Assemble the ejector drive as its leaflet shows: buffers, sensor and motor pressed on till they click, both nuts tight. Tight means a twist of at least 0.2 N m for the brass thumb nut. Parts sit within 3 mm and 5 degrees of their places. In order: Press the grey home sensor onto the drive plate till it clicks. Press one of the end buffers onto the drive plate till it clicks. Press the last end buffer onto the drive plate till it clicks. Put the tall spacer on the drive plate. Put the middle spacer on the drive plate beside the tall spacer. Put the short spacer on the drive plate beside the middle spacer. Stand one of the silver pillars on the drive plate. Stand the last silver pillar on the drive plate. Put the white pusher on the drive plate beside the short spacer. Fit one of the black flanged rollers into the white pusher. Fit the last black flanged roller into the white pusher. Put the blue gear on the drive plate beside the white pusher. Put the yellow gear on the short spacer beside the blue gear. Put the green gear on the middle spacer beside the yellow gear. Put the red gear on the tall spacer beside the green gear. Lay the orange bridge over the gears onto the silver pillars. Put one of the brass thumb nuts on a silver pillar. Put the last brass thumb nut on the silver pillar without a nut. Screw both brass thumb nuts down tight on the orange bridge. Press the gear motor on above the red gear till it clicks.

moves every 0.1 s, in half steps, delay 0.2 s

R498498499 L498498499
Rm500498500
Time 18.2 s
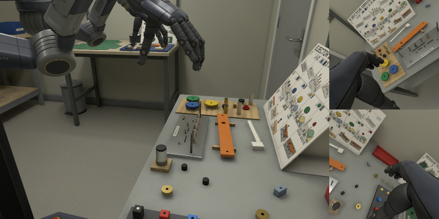C524 R501530373500600500596500473096t515488623i521606624m504606625r487607622l472604602e428531406 L484539479500600500404500527096t515512623i521394624m504394625r487393622l472396602e418535532

Ri498500500m500481499r500489501l500498501
Ri496500500m500456485r500458494l502476507
Ri495500500m502444462r502436467l506446496
Rm502457456r503448447l507438468
Ri498500500m502481468r502476454l504461454
Rm501495486r501496475l502487462
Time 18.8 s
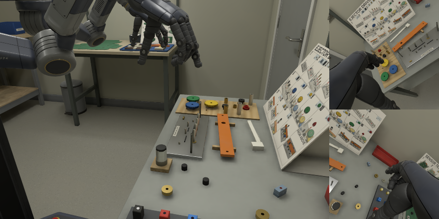C524 R501529373500600500596500473072t515488623i516604624m506545586r490540581l478542588e428531406 L484539479500600500404500527096t515512623i521394624m504394625r487393622l472396602e418535532

Rm500499493r500500493l500501484
Rm500500495l501500495
R497498497r500500498
R498494494501502498500l500500498
R501486489502506493500l500500499e507502490
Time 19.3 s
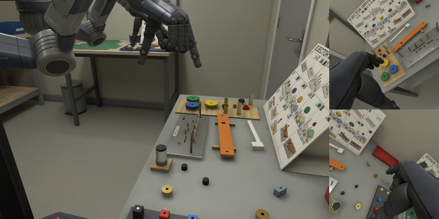C524 R501529373500600500596500473072t515488623i516605624m506544575r490540567l479539561e429531406 L484539479500600500404500527096t515512623i521394624m504394625r487393622l472396602e418535532

R505476482501508489500e513506480
R507468475502510487500e517506472
R508460471504512484500e520504467
R507452467503514480500e522506460
R507446465502516479500e524508454
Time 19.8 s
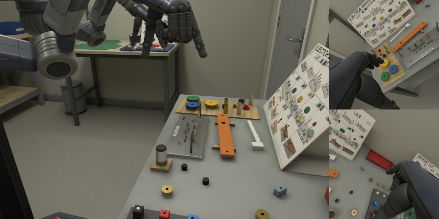C524 R504522368510599501593491465072t515488623i516605624m506544574r490540566l478539560e432532400 L484539478500600500404500527096t515512623i521394624m504394625r487393622l472396602e418535532

R507444465504518476500e526508445
R507442465504516476500e524510439
R505444467501516475500e523510433
R504448470501516475500e520512426
R501454475502512477500e518512416
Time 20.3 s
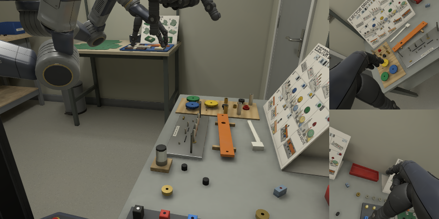C524 R508505358534594499581470449072t515488623i516605624m506544574r490540566l478539560e439535384 L484539478500600500404500527096t515512623i521394624m504394625r487393622l472396602e418535532

R500462479500510479500e513510413
R499476484501510481500e506510413
R500492485500508485500e501510408
R501508487500508492500e495510408
R501526487501506496500e488508406
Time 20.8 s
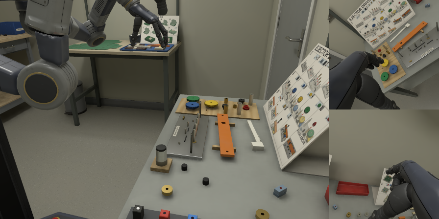C524 R509498353549587495570458442072t515488623i516605624m506544574r490540566l478539560e441538360 L484539478500600500404500527096t515512623i521394624m504394625r487393622l472396602e418535532

R498544486502506499500e481506405
R497562482502508506500e474506410
R494576479503508512500e469504413
R488590472506510515500e464504419
R482600466507512519500e459506422
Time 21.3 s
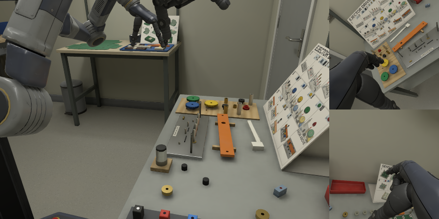C524 R509515348544589492566461436072t515488623i516605624m506544574r490540566l478539560e435539335 L484539478500600500404500527096t515512623i521394624m504394625r487393622l472396602e418535532

R475606463508514521500e457504429
R468610459509516523500e457502435
R461608457509516523500e454502442
R454604457509518523500e454502449
R449598460509518523500e458500456
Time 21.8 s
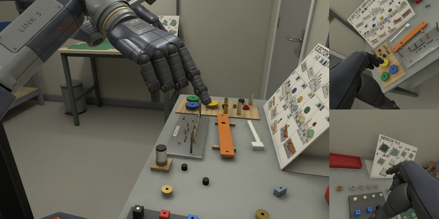C524 R502543339527596493562477425072t515488623i516605624m506544574r490540566l478539560e423541316 L484539478500600500404500527096t515512623i521394624m504394625r487393622l472396602e418535532

R448590463509518523500e462500463
R448578465508518521500e464500469
R452566470507516517500e468500474
R456554477506514515500e474502480
R463542481503510512500e482500487
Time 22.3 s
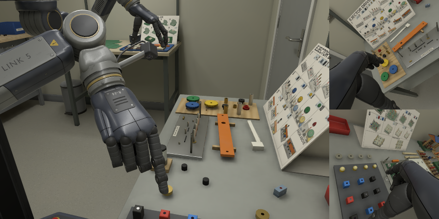C524 R486569329506600498550495414072t515488623i516605624m506544574r490540566l478539560e412541306 L484539478500600500404500527096t515512623i521394624m504394625r487393622l472396602e418535532

R473530485502508508500e487498489
R483518490502506506500e492498494
R491506496e498498499
hold
hold
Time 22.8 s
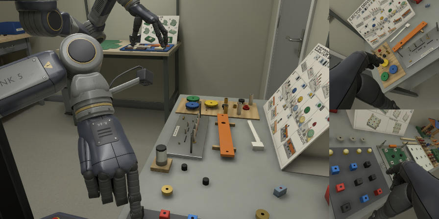C524 R481575326500600500545500411072t515488623i516605624m506544574r490540566l478539560e408541303 L484539478500600500404500527096t515512623i521394624m504394625r487393622l472396602e418535532

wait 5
B501501500
R496498499 B505507501
R498498501 B512518502
B520529503
B526538504
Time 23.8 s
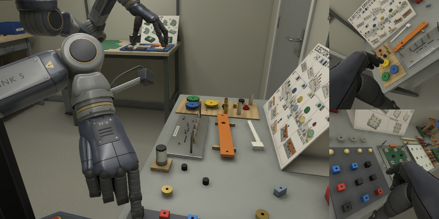C524 R483575328500600500546500411072t515488623i516605624m506544574r490540566l478539560e412541306 L485538480500600501404500527096t515512623i521394624m504394625r487393622l472396602e421535535

B531544505
R501500502500500500500 B534548505
R496498499 B535550505
B534549505
B532545505
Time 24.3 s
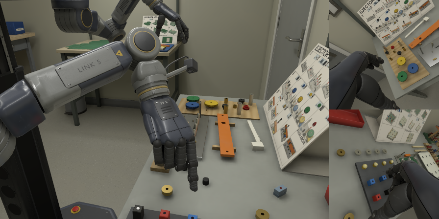C524 R512575353500600500547500412072t515488623i516605624m506544574r490540566l478539560e437541326 L511539505500600500403500525096t515512623i521394624m504394625r487393622l472396602e442535555

B527540504
B522532503
B515522502
B508511502
hold
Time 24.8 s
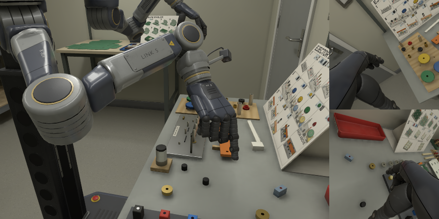C524 R530575369500600499549500413072t515488623i516605624m506544574r490540566l478539560e457541342 L527539522499600500403499524096t515512623i521394624m504394625r487393622l472396602e459535572

hold
hold
hold
R503500503
hold
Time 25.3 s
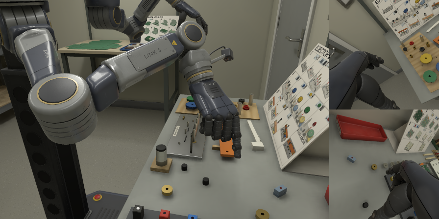C524 R529575369500600500549500413072t515488623i516605624m506544574r490540566l478539560e458541343 L526539521500600500403500523096t515512623i521394624m504394625r487393622l472396602e459535572

hold
hold
R523512491t500505501i499496501
R554526485t500512501i499489501
R581538477i500489501
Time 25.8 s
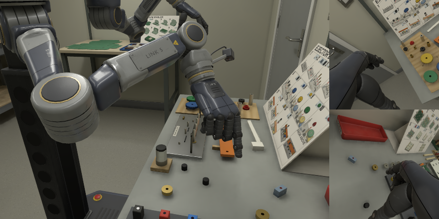C524 R533577368500600500549500413068t515490624i515603625m506544574r490540566l478539560e459541344 L526538521500600500403500523096t515512623i521394624m504394625r487393622l472396602e459535573

R598548472t500513500i500487500e545492535
R606552470t500513500i500487500e552488545
R600548471t500514500i500487500e555492555
R574542477t500514500i500487500e543496548
R546536485t500512500i500488500
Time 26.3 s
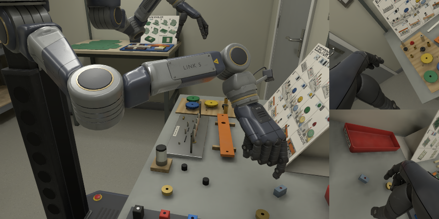C524 R560590361499600500549501413037t515511624i515582625m506544574r490540566l478539560e471540355 L527539521500600500403500524096t515512623i521394624m504394625r487393622l472396602e459535573

R521520492t500510500i500488500
Rt500508500i500495500
Rt500506500i500495500
Rt500502500i500497500
R498502501t500499500i500499500
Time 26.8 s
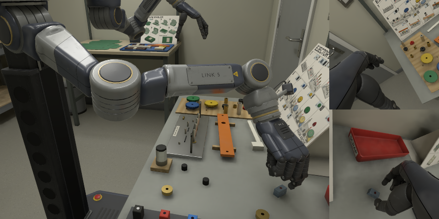C524 R564594359500600500549500413017t515525624i515570625m506544574r490540566l478539560e475540359 L527539521500600500403500523096t515512623i521394624m504394625r487393622l472396602e459535573

R501516502t500504499i500495499m500500499r500501499l501500499
R501530502t500503500i500497500m501500500r500501500
R500532500t500504500i500496500m500500501
R498526499t500503500i500497500m500500501r500500501
R498514501t500504500i500496500
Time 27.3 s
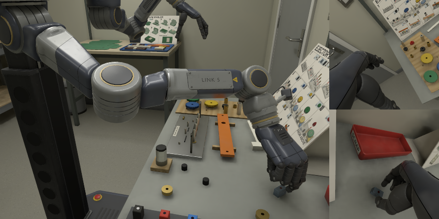C524 R565600359500600500549500413012t515528624i515565625m506543574r490541566l479539559e475542361 L527539521500600500403500523096t515512623i521394624m504394625r487393622l472396602e459535573

R498504501i500496500
R498500499t500503500i500496500
Rt499503500i500496500
Rt499503500i500496500
Rt500504500i501496500
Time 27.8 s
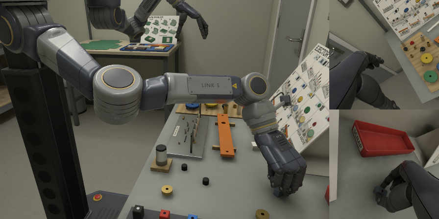C524 R565601359500600500549500413005t515532624i516560625m506543575r490540566l479539559e475543362 L527539521500600500403500523096t515512623i521394624m504394625r487393622l472396602e459535573

Rt500501500i500498500
Rt501506498i501493498m500500498r500500498l500500499
Rt502512496i502488495m500500497r500500497l500500497
Rt502514495i503487494m500500497
Rt501514496i502486495m500500497r500500497
Rm500500497r500500497l501501498
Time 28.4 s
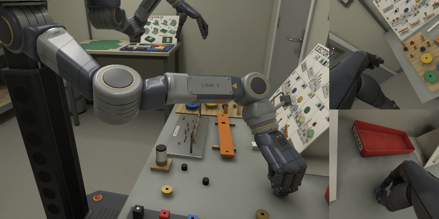C524 R565601359500600500549500413002t515534624i516558625m506544572r490540564l479539557e475543362 L527539521500600500403500524096t515512623i521394624m504394625r487393622l472396602e459535573

Rm500500497l501501498
R498494501t502514496m500500497r500500497l501501498
R495474504m500500497l500500498
R491452513m500500497r500501497l500500498
R477444538500494500500e495482483
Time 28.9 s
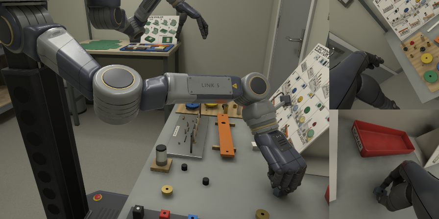C524 R565601360500600500549500413002t515534624i516558625m506544568r490540560l479540554e475542361 L527539521500600500403500523096t515512623i521394624m504394625r487393622l472396602e459535573

R463450567500488500500m500500497r500501498l500501498e491490482
R453466584500484500500e490502488
R448482594500482500500m500501498r499501498e493512496
R447492598501478502500e497514503
R448494600501474502500e500512506
